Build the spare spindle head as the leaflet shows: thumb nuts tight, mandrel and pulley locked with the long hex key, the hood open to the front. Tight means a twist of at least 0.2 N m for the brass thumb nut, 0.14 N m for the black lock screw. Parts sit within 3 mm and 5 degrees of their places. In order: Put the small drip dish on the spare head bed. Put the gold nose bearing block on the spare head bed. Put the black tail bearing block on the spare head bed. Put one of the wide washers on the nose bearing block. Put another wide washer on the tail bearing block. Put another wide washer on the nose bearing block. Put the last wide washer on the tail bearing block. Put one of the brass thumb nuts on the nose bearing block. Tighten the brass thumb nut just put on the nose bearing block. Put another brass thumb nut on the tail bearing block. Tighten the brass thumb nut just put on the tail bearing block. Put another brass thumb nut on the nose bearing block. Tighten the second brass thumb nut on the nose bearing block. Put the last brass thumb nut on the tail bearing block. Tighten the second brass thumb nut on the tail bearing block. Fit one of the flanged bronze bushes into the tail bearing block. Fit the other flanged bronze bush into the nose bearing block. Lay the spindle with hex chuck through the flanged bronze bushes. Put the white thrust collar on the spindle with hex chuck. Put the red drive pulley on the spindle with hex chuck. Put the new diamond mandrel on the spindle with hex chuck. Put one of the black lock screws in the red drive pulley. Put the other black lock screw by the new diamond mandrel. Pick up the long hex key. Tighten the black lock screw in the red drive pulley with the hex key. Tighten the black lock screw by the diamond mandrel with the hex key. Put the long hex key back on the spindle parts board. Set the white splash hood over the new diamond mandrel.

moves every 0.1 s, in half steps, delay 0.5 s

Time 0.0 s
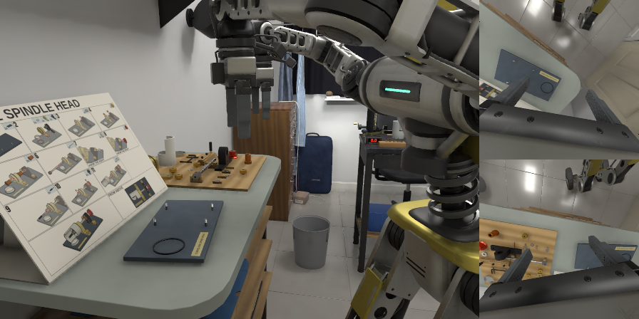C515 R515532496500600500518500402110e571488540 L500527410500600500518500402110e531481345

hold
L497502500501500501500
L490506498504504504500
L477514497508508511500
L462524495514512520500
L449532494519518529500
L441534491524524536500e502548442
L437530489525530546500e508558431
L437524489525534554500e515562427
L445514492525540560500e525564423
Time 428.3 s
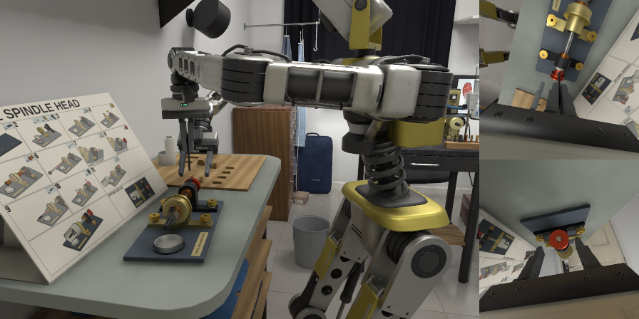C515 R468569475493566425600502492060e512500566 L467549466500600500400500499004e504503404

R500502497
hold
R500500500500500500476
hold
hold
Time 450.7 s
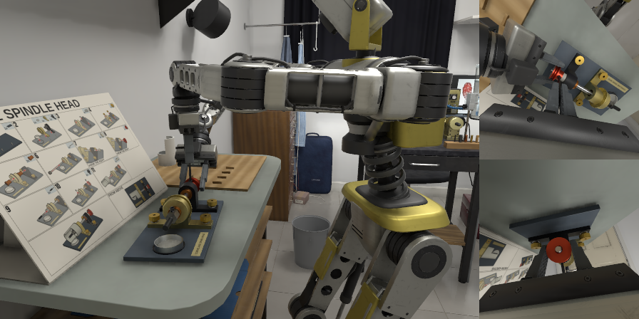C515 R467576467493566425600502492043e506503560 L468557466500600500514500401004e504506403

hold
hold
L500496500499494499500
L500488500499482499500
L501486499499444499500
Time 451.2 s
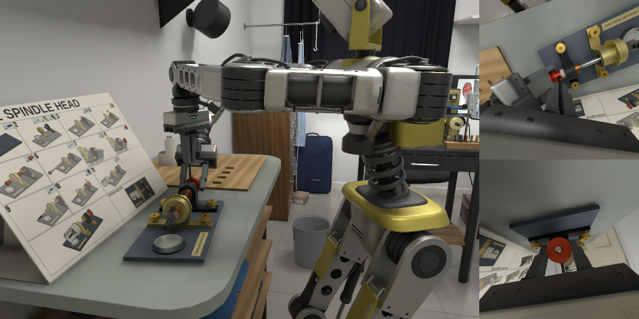C515 R467576467493566425600502492043e506503560 L468557466500600500432500427004e504507403

L501492499500406500500
L501500501500386500500
L499500501500382500500
L499500501500380500500
L499500501500380500500
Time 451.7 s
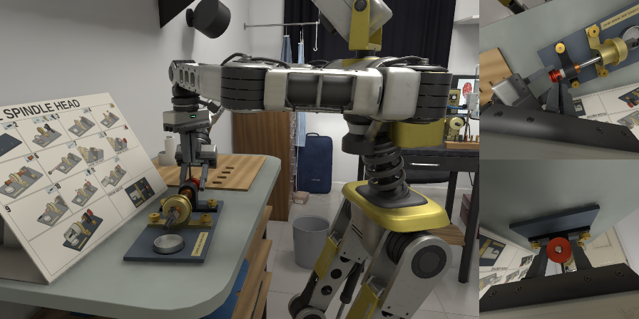C515 R467576467493566425600502492043e506503560 L468556466500600500435500424004e504506403

L501500501500382500500
L500500500500382500500
L500500500500380500500
L499500501500386500500
L499500501499414501500
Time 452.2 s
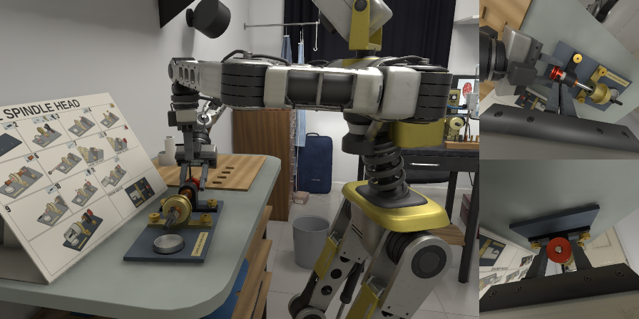C515 R468576468493566425600502492043e506503560 L468555466500600500527500404004e504505404

L500500500499442501500
L499498499500456500500
L499498499500460500500
L500500500500462500500
L500502500500462500500
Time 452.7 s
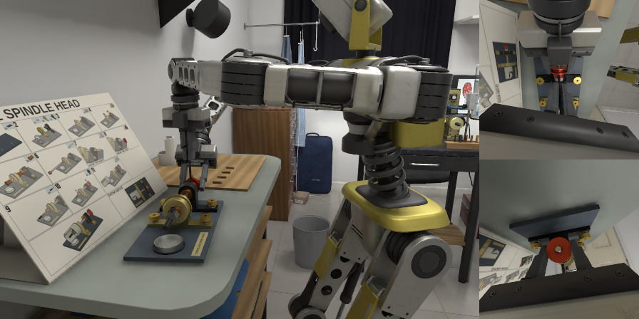C515 R467576468493566425600502492043e506503560 L468555466501600500598499478004e504504404

L500500500500460500500
L500500500500460500500
L500500500500462500500
L500500500500462500500
L499500499500460500500
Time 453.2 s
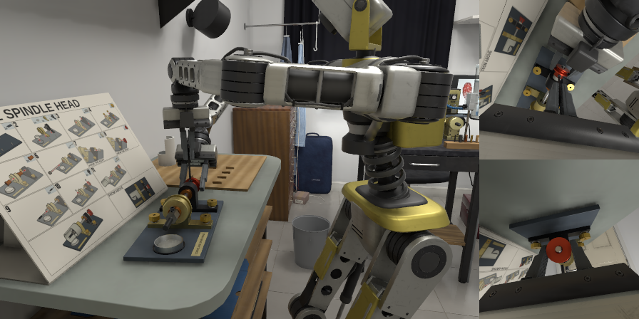C515 R467576468493566425600502492043e506503560 L467555466500600500597500522004e504504404

L499500499500456500500
L500500500500428500500
L500500500500400500500
L500500500500386500500
L501500499500382500500
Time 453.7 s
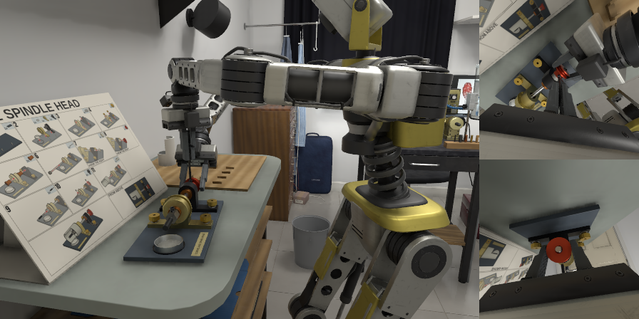C515 R467576468493566425600502492043e506503560 L467555466500600500585500552004e504504404

L501500499499380501500
L500500497499380501500
L500498500500382500500
L500498500500382500500e500500500
L500500500500380500500
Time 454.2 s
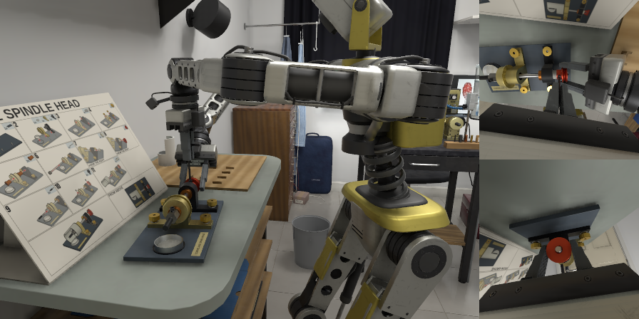C515 R467576468493566425600502492043e506503560 L467555466500600500535500594004e504503404

L503502500500388500500
L501506499500430500500
L500508500500474500500
L500508500
L500506500
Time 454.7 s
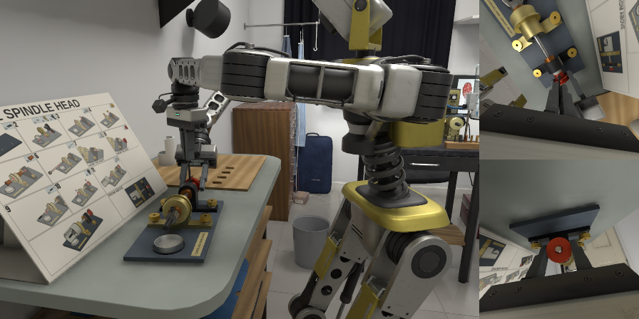C515 R468576468493566425600502492043e506503560 L467555465500600500425500567004e504502403

L500508500
hold
L500510500
L500510500500508500500
L500512500500546500500
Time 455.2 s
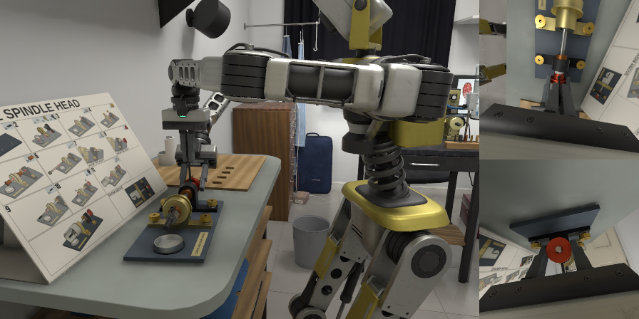C515 R467576468493566425600502492043e506503560 L467556465500600500402500519004e504502403

L499512501500588500500
L499512501500610500500
L499512501500608500500
L497512500500584500500
L500512500500558500500
L500512500500542500500
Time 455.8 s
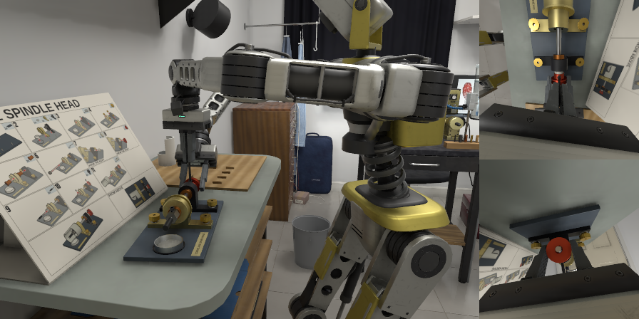C515 R467576468493566425600502492043e506503560 L467556465500600500408500540004e504502403

L500512500500540500500
L500512500500540500500
L500512500500544500500
L500512500501570499500
L499512501501598499500
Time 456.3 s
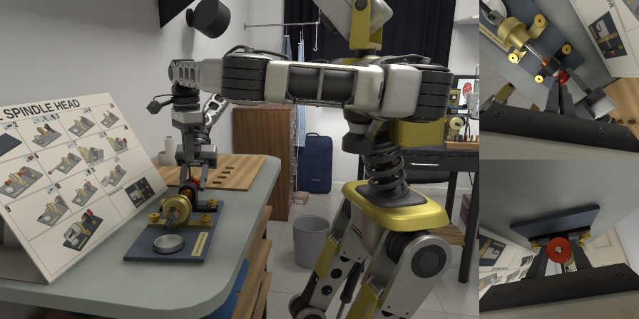C515 R467576468493566425600502492043e506503560 L467556466500600500459500591004e504503403

L499512501500612500500
R500498500 L501512501500614500500
L501512501500614500500
L500510500500614500500
L500504500500614500500
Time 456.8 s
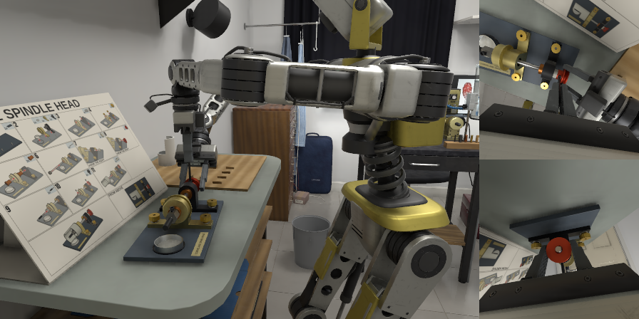C515 R467576468493566425600502492043e506503560 L467556466500600500507500600004e504504403

L500504500500616500500
L500506500500616500500
L500506500500614500500
L501506499500614500500
L501506499500608500500
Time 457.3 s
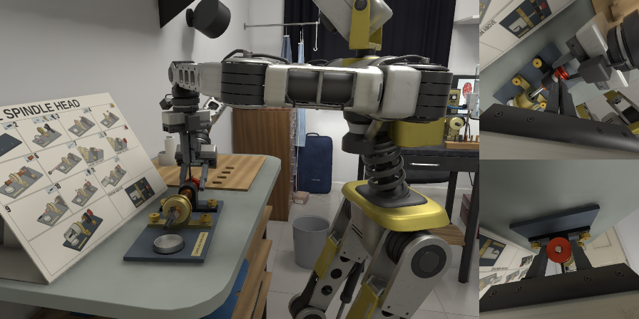C515 R467576468493566425600502492043e506503560 L467557466500600500589500546004e504505404

L501506499500568500500
L500506500499526499500
L500506500499506499500
hold
L501506499500504500500
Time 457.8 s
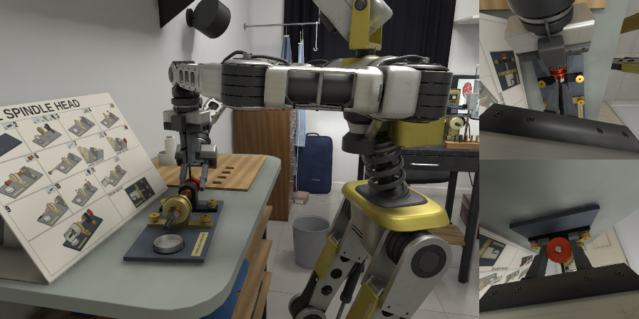C515 R467576468493566425600502492043e506503560 L467557466500600500585500447004e504505403

L501506499500510500500
L501506499500518500500
L500506500499522499500
L500506500499524499500
L501506499500524500500
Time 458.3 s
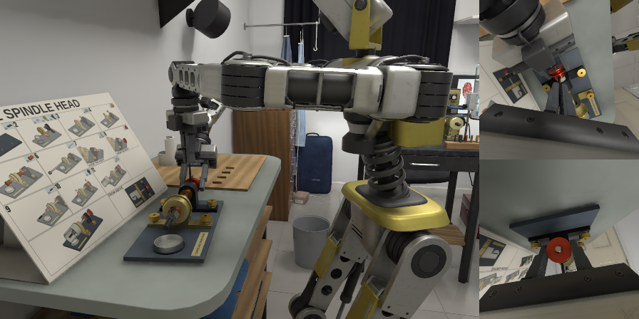C515 R467576468493566425600502492043e506503560 L467557466500600500572500431004e504506404

L501506499500524500500
L501506499500524500500
L500506500499524499500
L501506499499524499500
L501506499499524499500
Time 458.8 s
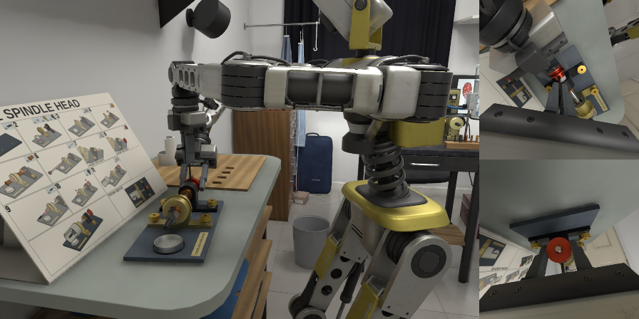C515 R467576468493566425600502492043e506503560 L467557466500600500560500420004e504506404

L501506499500524500500
L501506499500524500500
L501506499499524499500
L501506499499524499500
L501506499499524499500
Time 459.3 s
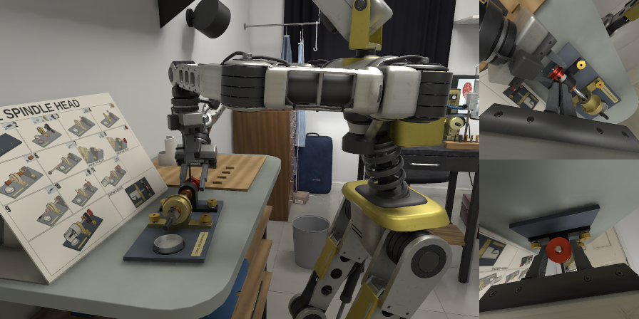C515 R467576467493566425600502492043e506503560 L468557466500600500542500409004e504506403

L501506499499524499500
L501506499499524499500
L501506499499524499500
L501506499500524500500
L501506499500524500500
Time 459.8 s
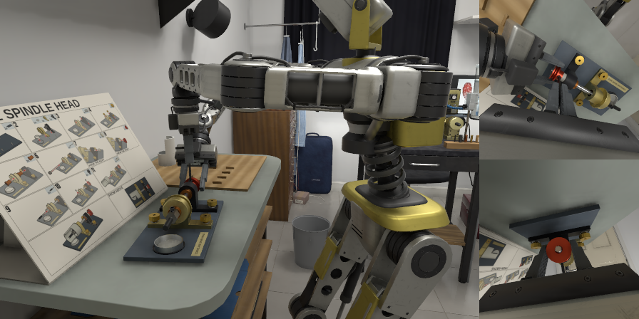C515 R467576467493566425600502492043e506503560 L468557466500600500522500402004e504506403

L501506499499524499500
L501506499499524499500
L501506499499524499500
L501506499499524499500
L501506499499524499500
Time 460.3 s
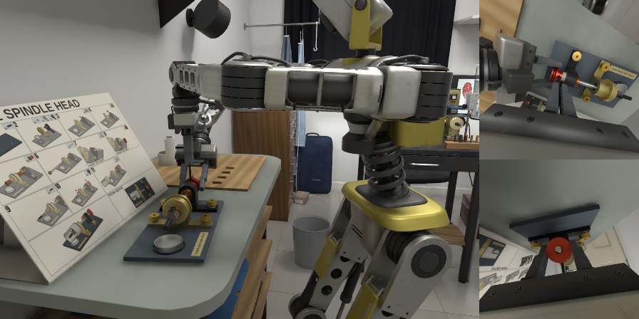C515 R467576467493566425600502492043e506503560 L468557466500600500503500400004e504506403

L501506499499524499500
L501506499499524499500
L501506499499524499500
L501506499500526500500
L501506499500526500500
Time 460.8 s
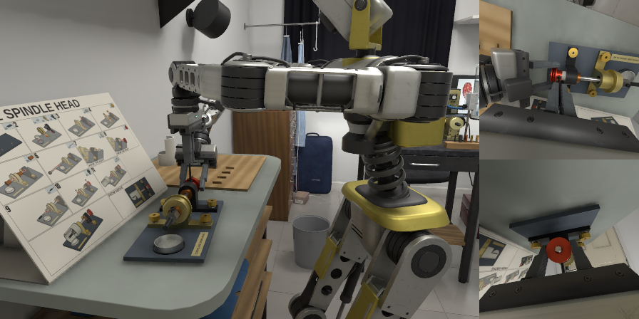C515 R467576467493566425600502492043e506503560 L468557466500600500480500402004e504506403

L501506499499524499500
L501506499499524499500
L501506499499526499500
L500506497499524499500
R500500500500500500500 L500500500500500500500
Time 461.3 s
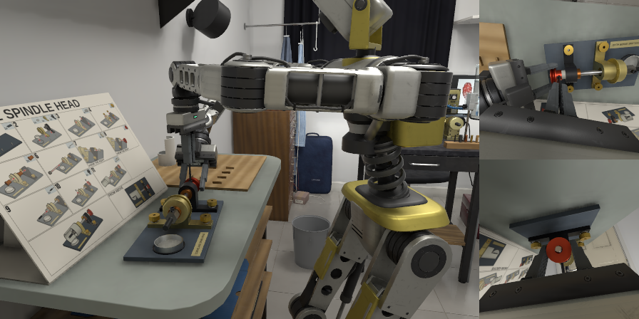C515 R467576467493565425600502492043e506503560 L468557466500600501460500409004e504506403

hold
hold
hold
hold
L500502500500504500500
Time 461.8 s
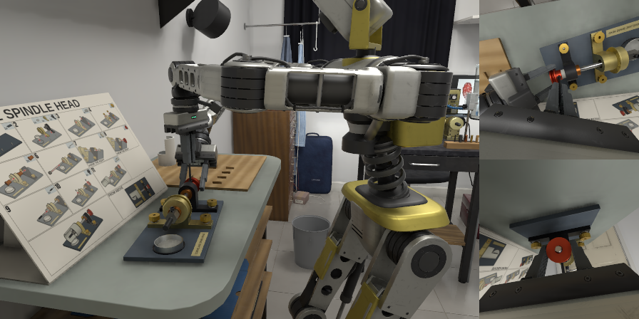C515 R467576467492565425600502492043e506503560 L467557466500600501444501417004e504506403

L501502499500508500500
L503502500500510500500
L501502499500510500500
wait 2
L501502501499488499500
L501502501499474499500
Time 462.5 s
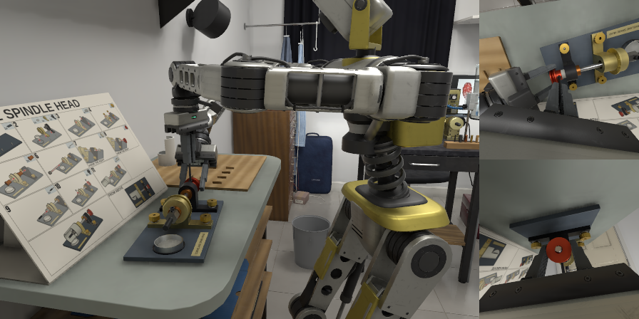C515 R467576467492565425600502492043e506503560 L468557466500600501446500416004e504506403

L503502500500480500500
L501502499500492500500
L501498499
L500492500
L500488500499496499500
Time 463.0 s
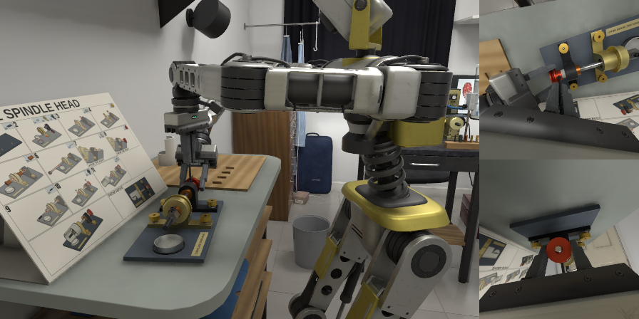C515 R467576467492565425600502491043e506503560 L468557466500600501443501418004e504506403

L500490500500490500500
L500492500500488500500
L500492500500488500500
L500488500
L500486500
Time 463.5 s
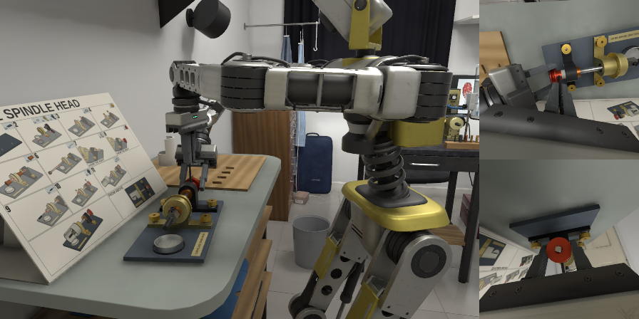C515 R467576467493565425600502492043e506503560 L468556466499600501452500412004e504506403

L500490500
hold
hold
L499498490500466500500
L497498480501428499500
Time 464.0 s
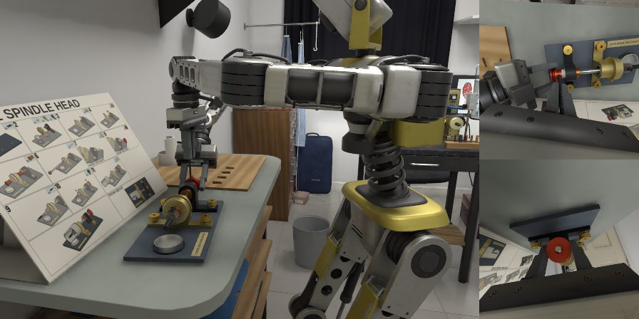C515 R467576467493565425600502492043e506503561 L468554466500600500460500408004e504504403

L498498472501406499500
L498498469500398500500
L498496469500396500500
L498496472501400499500
L498496477501414499500
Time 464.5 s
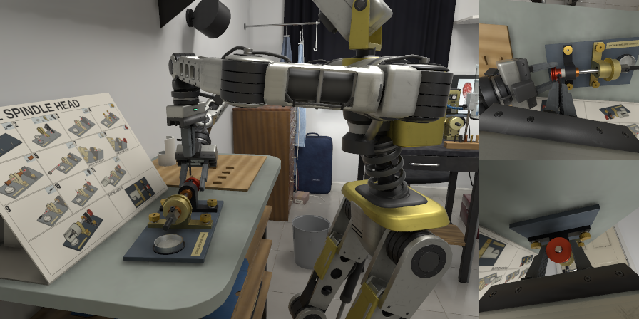C515 R467576467493565425600502492043e506503560 L468552466500600500462500407004e504504403

L497498480499424499500
L499498476499416499500
L499496473500406500500
L498496475500410500500
L498498477500418500500
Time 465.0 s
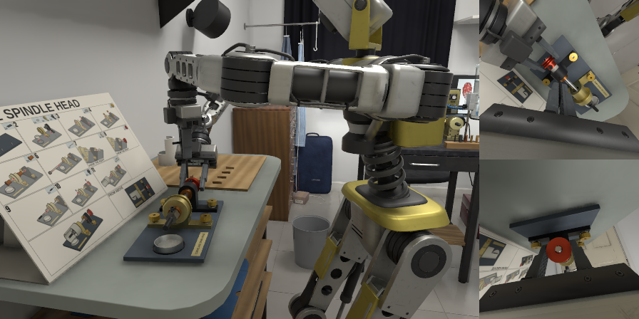C515 R467576467493565425600502492043e506503561 L467551458500600501547501412004e504503395

L498498477500418500500
L498496475500412500500
L498496472500408500500
L498496472500406500500
L498498477499414499500
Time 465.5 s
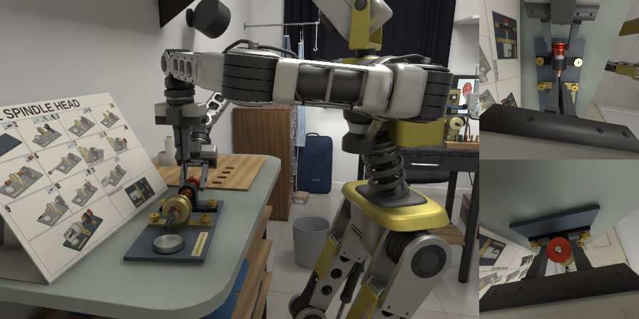C515 R467576467493565425600502492043e506503561 L467551451500600501598500480004e505502390

L497498480499424499500
L499498476500416500500
L498496472500404500500
L498496475500410500500
L498496477500420500500
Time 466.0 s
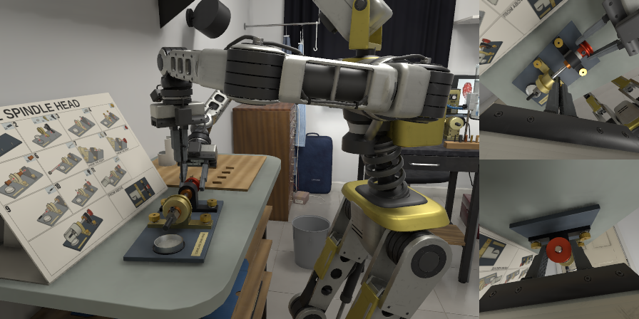C515 R467576467493565425600502492043e506503561 L466550444499600501582500557004e507501384

L499498479500418500500
L498498475500412500500
L499498473500408500500
L499496473500408500500
L498496477500416500500e509486486
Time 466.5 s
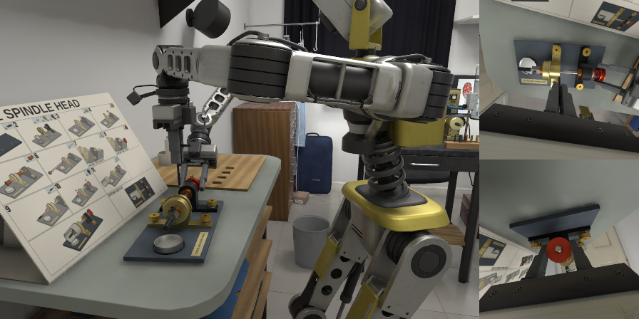C515 R467576467493565425600502492043e506503561 L465549438500600500517500599004e508500380

L498498477500422500500
L498498475500414500500
L498496472500400500500
L496496470500394500500
L498498472501396499500
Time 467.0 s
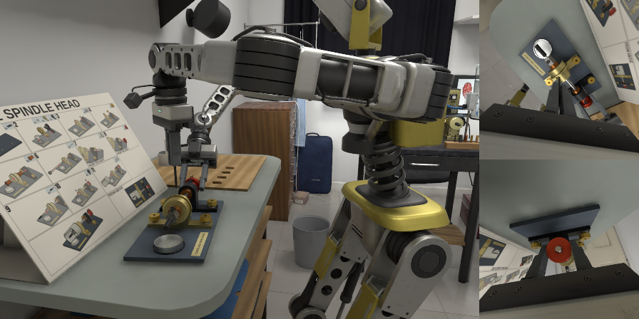C515 R467576467493565425600502492043e506503561 L465548431500600500441500581004e510498375

L499506476501418499500
L499514484499444499500
L499514493499472499500
hold
L500500500
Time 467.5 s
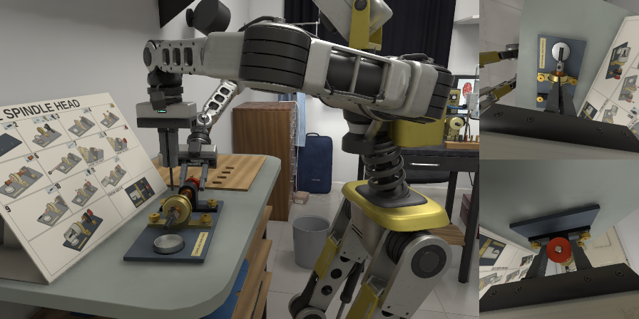C515 R467576467493565425600502492043e506503561 L464548424499600500400499509004e513496371

hold
hold
hold
hold
hold
